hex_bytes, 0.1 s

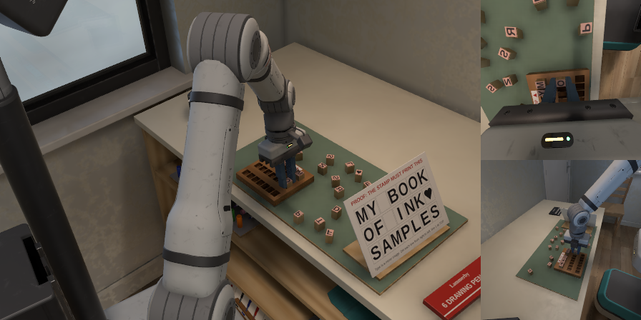R 48 829 959, 7 99 -9, -78 0 -63, 18. Camera 876, -5 62 78, 100 8 0

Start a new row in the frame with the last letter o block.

8008007F6800800800BA8
